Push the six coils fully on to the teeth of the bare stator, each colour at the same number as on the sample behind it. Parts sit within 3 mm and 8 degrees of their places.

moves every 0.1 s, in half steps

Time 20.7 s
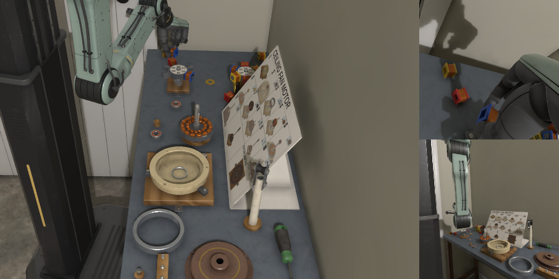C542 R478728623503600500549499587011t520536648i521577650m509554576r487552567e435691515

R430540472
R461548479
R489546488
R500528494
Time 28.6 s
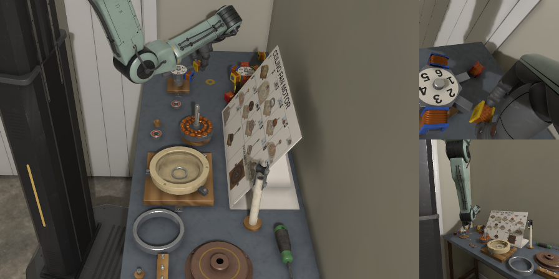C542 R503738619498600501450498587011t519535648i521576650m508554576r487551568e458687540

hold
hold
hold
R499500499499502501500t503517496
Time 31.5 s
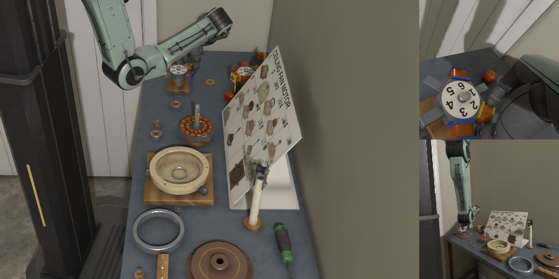C542 R495738613498600499451499587014t519533649i521578651m508554576r487551568e451689534

R501498501t501499500i500501500
Rt501496500i500504500
Rt501495500
R500498500t500498500m500499503r500499503
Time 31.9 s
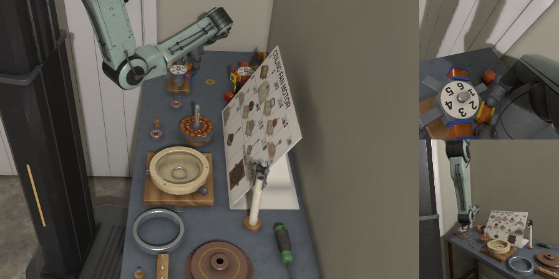C542 R495738614498600499451499587019t520530649i521581650m508554576r487551568e451689534

R504482502i499501500m500499507r500499506
R508458506r500499506
R532458519503504494500m499500507r500499507
R561476539506508489500m499500503r500499506
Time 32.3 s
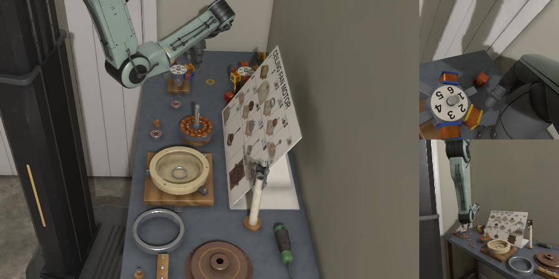C542 R497732615498600500452499588019t520530649i520582650m508553582r487550574e454689536

R580490551509512483500t500497500i499503499m500500503r500498505
R586498557511514476500t500496500i499504499m500500503
R586502557512516472500
R585502555512518469500i500502500m500500502
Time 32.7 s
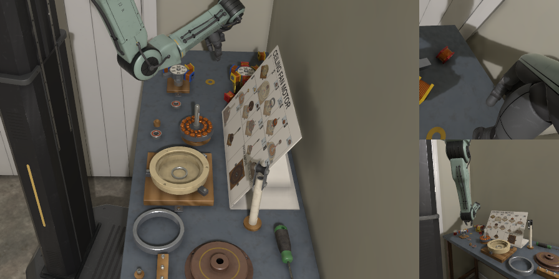C542 R518730628515599507462500592024t519526649i520586650m508553587r487548580e461686543

R583504554512520466500m500500502
R583508556513520464500
R584512558511520465500m500499502
R582514558510520466500
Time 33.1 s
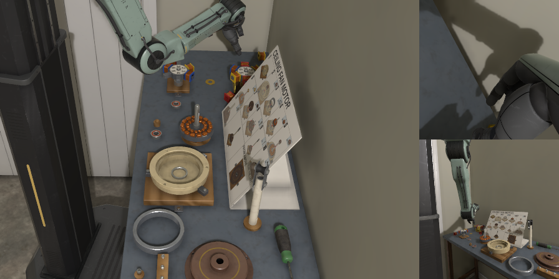C542 R537732640540591510476500597025t519526649i520587650m508553589r487548580e464684548

R584514558508518468500
R582518558505516470500
R575524553504512477500
R562532546503506486500
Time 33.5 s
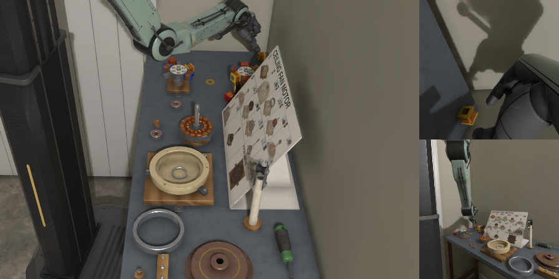C542 R556735653558581507488500599025t519526649i520587650m508552590r487548580e472678558

R540524528503504492500
R514510509
hold
hold
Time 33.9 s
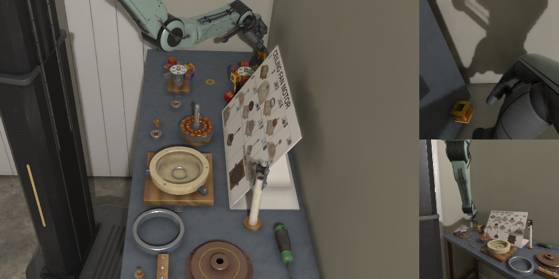C542 R562739656561579507490500599025t519526649i520587650m508552590r487548580e475675562

R496530504500498497500
R495558510t500502500i500499500
R496558507t500505500i500496500
R500540503t500508500i501492500
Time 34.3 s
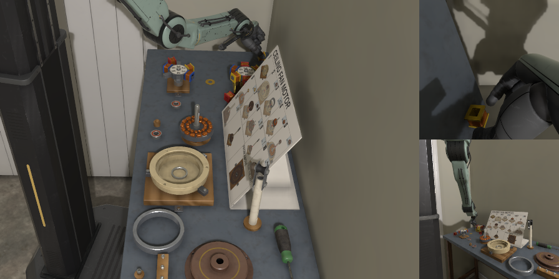C542 R561748658562578507489500599022t520528649i520586650m508552590r487548580e477673564

R499522499t500510500i501490500
Rt500501500i500499500m500500499
Rt500507498i500494498m500500497r500501498
Rt501513496i502488496m500499496r500500496
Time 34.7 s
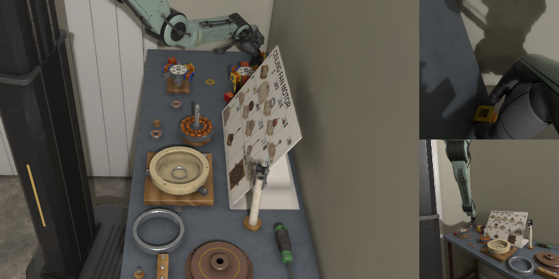C542 R561750658562578507489500599013t520534648i520579650m508552589r487548579e478672565

Rt501518495i502483495m500500496
Rt501516496i502484496m500500496r500500496
Rm500500496r500500497
Rt502515496m500500496r500500497
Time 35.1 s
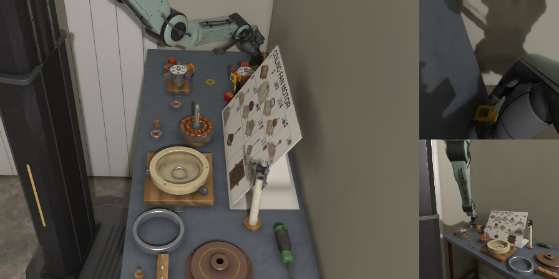C542 R561750658562578507489500599010t519536648i521578649m508552584r487548574e478672565

R499496499m500500496r500501497
R486482491500498500500m500500496r500501497
R471468481
R457464472500496500500m500501497r500501497
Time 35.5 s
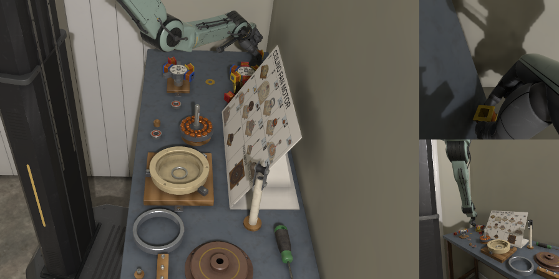C542 R558747656562578508488500599010t519536648i521578649m508552579r487549571e473676561

R447466464500496500500
R440470460500494500500
R432472454500492500500m500501498r500502499
R424472448500492500500
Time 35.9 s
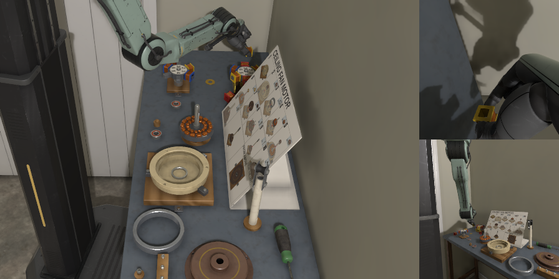C542 R547740649561578510484499599010t519536648i521578649m508553577r487550568e461685548

R418472445500490500500
R417470444500488500500
R417472444500488500500
R418476445500488500500
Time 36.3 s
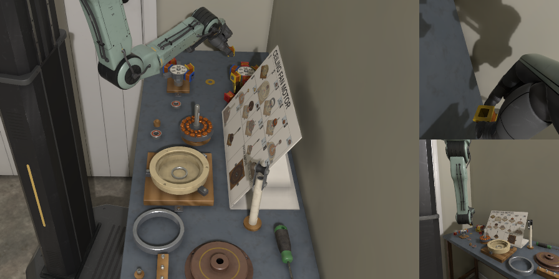C542 R529733637560578516476499597010t519536648i521578649m508554575r487552568e447690533

R418478442499488501500
R418480442499488501500
R416482442500486500500
R416484442500486500500
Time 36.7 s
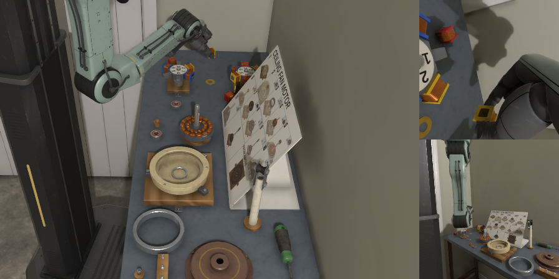C542 R510728624559578521467499594010t519536648i521578649m508554575r487552568e433691518

R414486443500488500500
R415488445500488500500
R416494442500488500500
R416498442500488500500
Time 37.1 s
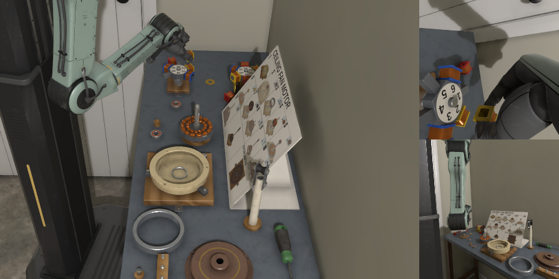C542 R489725610557578528457499590010t519536648i521578649m508554575r487552568e421687501

R416506442500488500500
R417516444499490501500
R428534450499492501500
R443548460501494501500
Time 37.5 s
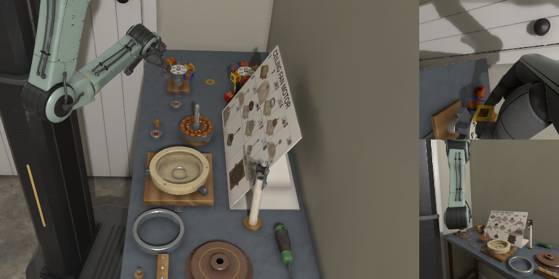C542 R471729598554578531451499587010t519536648i521578649m508554575r487552568e412680484

R465552478501496501500
R486546491
R497528500500498500500
R500510500
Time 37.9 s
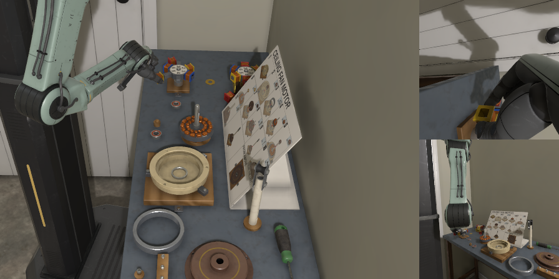C542 R467738595553578533449499586010t520536648i521577649m508554575r487552568e411678479

hold
hold
hold
R503500506
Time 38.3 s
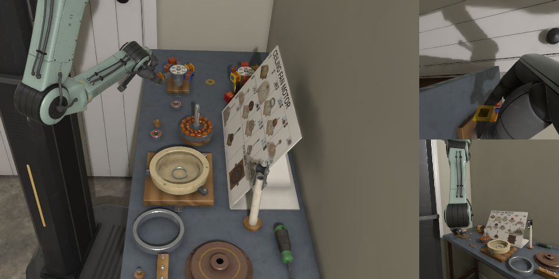C542 R467738595553578533449498586010t520536648i521577649m508554575r487552568e411678479

R504500510
R505500509500498497500
R508502506
R508500506500500500500
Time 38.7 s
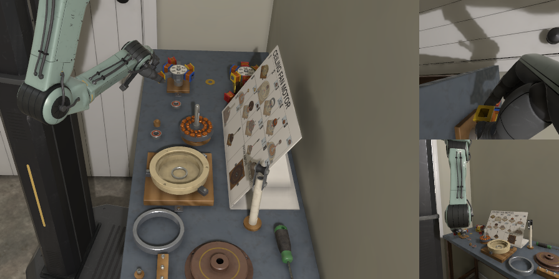C542 R468738597554577534448499585010t520536648i521577649m508554575r487552568e412679481

R508500506
R510500505
R511500506
R508500506
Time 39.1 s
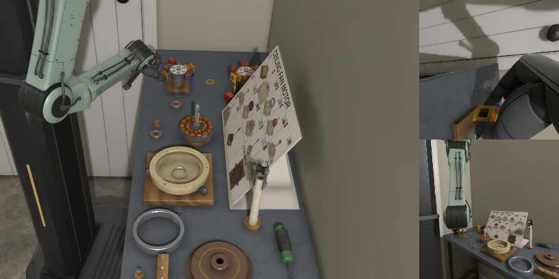C542 R470738598554577534448499585011t520536648i521577649m508554575r487552568e412680484

R508500506
R510500505
R511500506
R510498507
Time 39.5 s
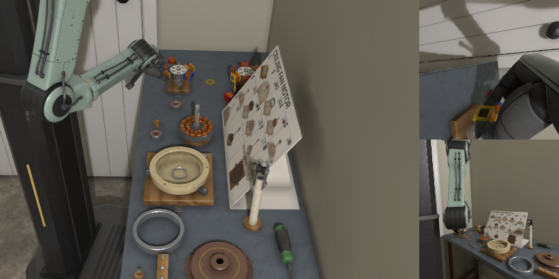C542 R472738599554577534448499585011t520536648i521577649m508554575r487552568e412681486

R508500506
R507500504
R508500506
hold
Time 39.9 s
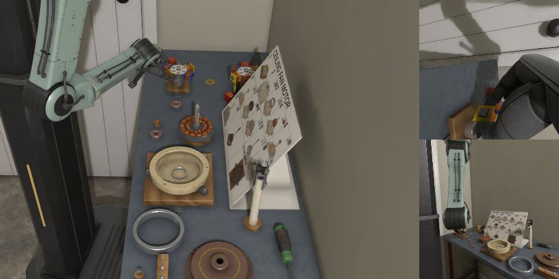C542 R474738600554577534448499585011t520536648i521577649m508554575r487552568e413682488

hold
R504500502
hold
Rt501512497i502488497
Rt500505499i500495499
R504498502t500499500i500501500
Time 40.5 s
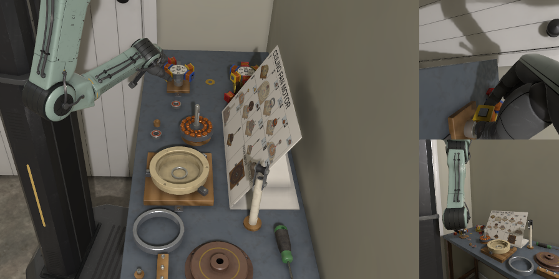C542 R474738600554577534448499585011t520535648i521578650m508554575r487552568e412682488

R501496501
Rt500499500
R500498500i500501500
Rt500498500i500502500
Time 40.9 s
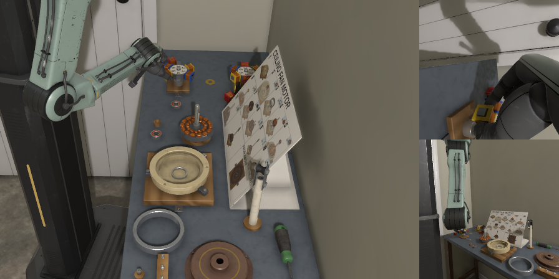C542 R474738600554577534448499585014t520534648i520579650m508554575r487552568e413682488

hold
hold
R501470501t500498500m500499506r500498505
R504442510499500501500t499497500i499502500m500498509r500497508
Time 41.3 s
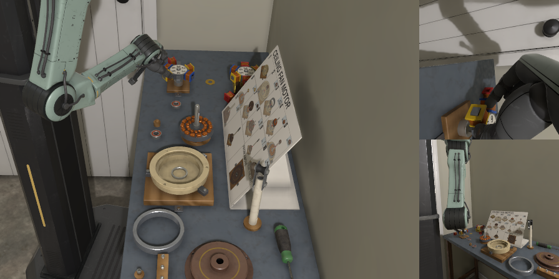C542 R474733601554577534448499585016t520531648i520581650m508553579r487551570e412682488

R509444536493504512500t499494500i499505500m500498509r500497508
R515458563488506522500m500500503r500499506
R522476576485508528500m500500503r500500504
R523488577482508531500m500500503r500500503
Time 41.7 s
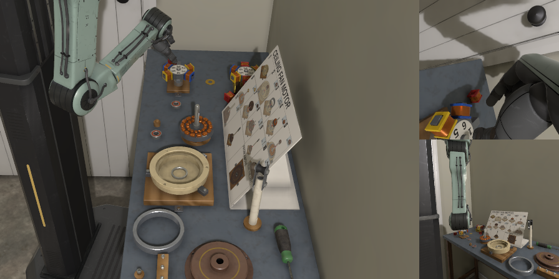C542 R477726612544586525452499588023t519526648i520586650m508552584r487549578e424688502

R519498576482508533500i500501500m500499504
R519504576480510535500m500500503
R520510577482510536500
R520520580483510538500m499501501
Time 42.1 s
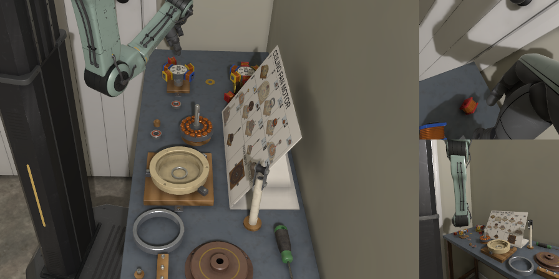C542 R480728630517598508459500591024t519526648i520587650m508551589r487549579e440691527

R517534577486508535500
R509550563491506525500m500501501
R502554540494504517500
R497532517
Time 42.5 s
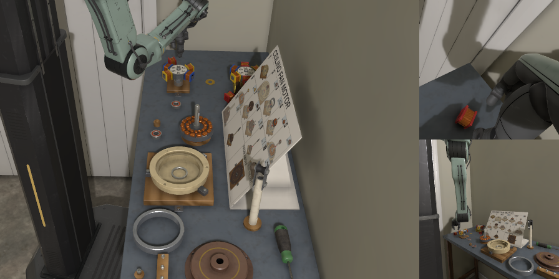C542 R481738641500600499463501593025t519526648i520587650m508552589r487549580e451688543

hold
hold
hold
R485528495
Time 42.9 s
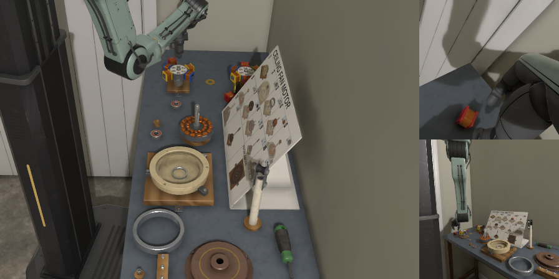C542 R481739642500600500463500593025t519526648i520587650m508552590r487549580e451688543

R469554493t501501500
R475554494t500504500i500496500
R486540497501500499500t500508500i500493500
R496522498t500510500i501490500
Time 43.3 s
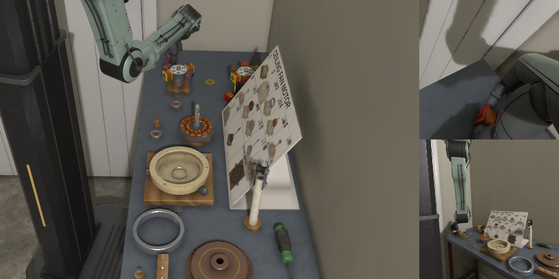C542 R476750640500600500463500593017t519531648i520582650m508552590r487549580e448689541

Rt501500500i500499500
R500500500t501505499i501494499m500500498r500500499
Rt501511497i502488497m500499496r500500496
Rt501517496i502483496
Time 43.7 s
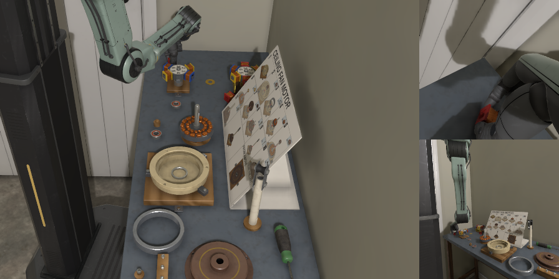C542 R476750641500600500463500593011t520535648i521577649m508552587r487549577e448689540

Rt501516496m500500496r500500496
Rt501516496m500500496r500500497
Ri502485496m500500496r500500497
R501496499500502500500m500500496r500500497
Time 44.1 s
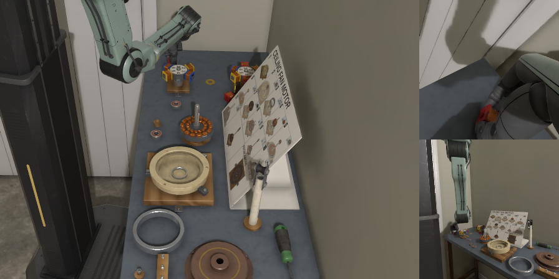C542 R476750641500600500463500593010t520536648i521577650m508552582r487549573e448689540

R504480496500512500500m500500496r500501497
R509466495500524500500
R507468493500538500500m500500497r500501497
R507480493500550500500
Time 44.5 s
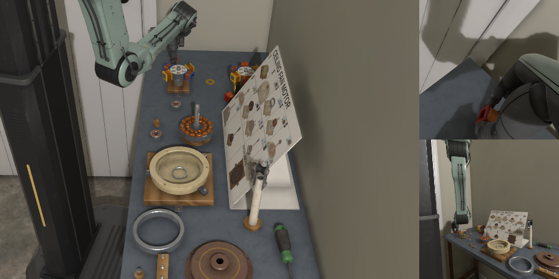C542 R478744639500600500485500599010t520536648i521577650m509552578r487550569e446690536

R507486493500556500500m500501498r500501498
R506488495500558497500
R506490495500556497500m500502499r500502499
R506492495500554500500
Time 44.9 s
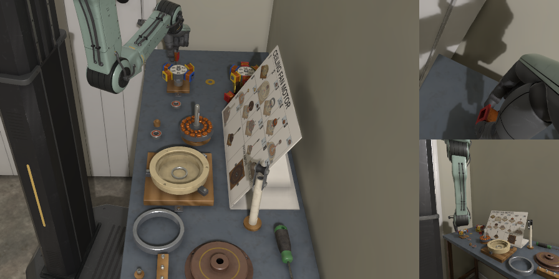C542 R480742638501600500528500596011t520536648i521577650m509554576r487551568e441691530

R506492495500554500500
R506492495500554500500
R504492493500556500500
R506494492499556499500
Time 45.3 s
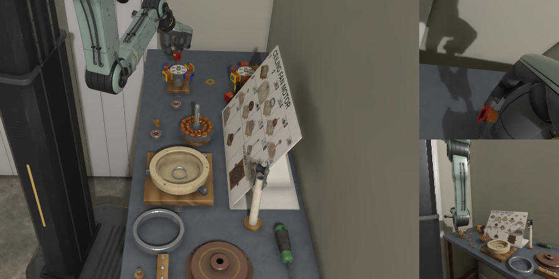C542 R481740637500600500561500579011t520536648i521577650m509554576r487552568e439691528

R506494492499556499500
R506494492500558500500
R506494492500558500500
R506492492499558499500
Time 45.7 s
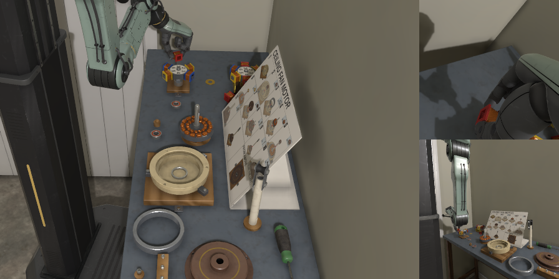C542 R482738634501600500591499541011t520536648i521577650m509554576r487552568e440690533

R506494489497558500500
R506494486499556501500
R506498478499544501500
R508502471497530500500
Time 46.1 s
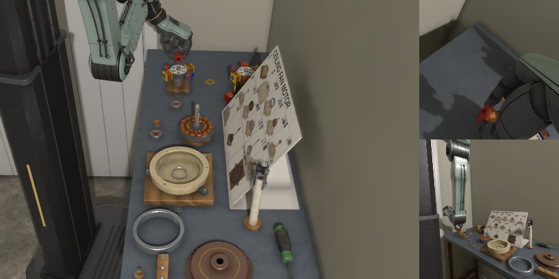C542 R484738630501600500600499505011t520536648i521577650m509554576r487552568e440689540

R506502478499516501500
R502500490
hold
hold
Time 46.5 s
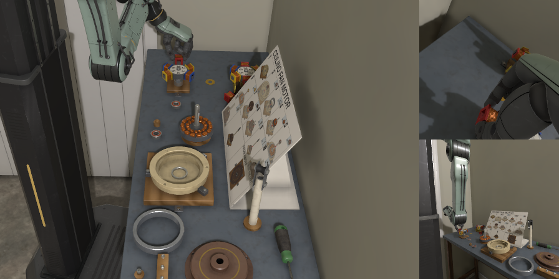C542 R484738628500600499600500500011t520536648i521577650m509554576r487552568e440689540

Rt502516495
R500502497499502499500
R499502493497504497500
R499502490
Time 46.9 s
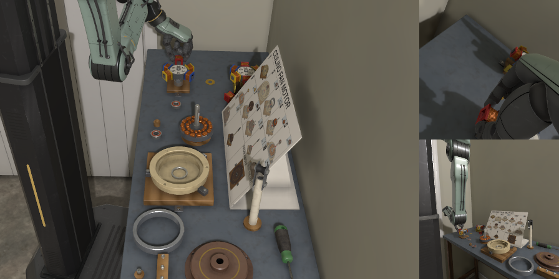C542 R484738627501600498600499499011t520536648i521578650m509554576r487552568e440689540

R500500492
R500500492
R500500489
R499500487
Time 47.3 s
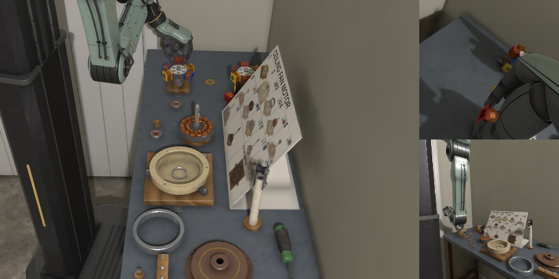C542 R484738625501600498600499499011t520536648i521578650m509554576r487552568e440690538

R500500489
R500500489
R500500489
R500500489
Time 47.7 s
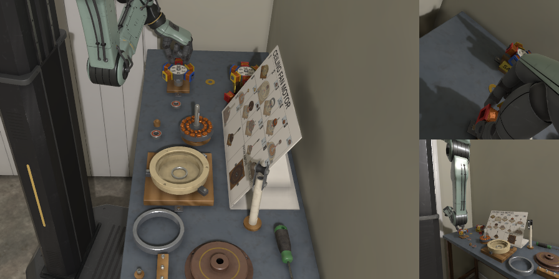C542 R484738622501600498600499499011t520536648i521578650m509554576r487552568e440690536

R500500489
R500500489
R500500489
R500500492
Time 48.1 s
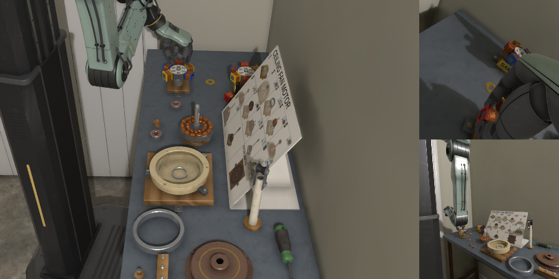C542 R484738620501600498600499499011t520536648i521578650m509554576r487552568e439690533

R500500492
R500500492
Rt503515496
hold
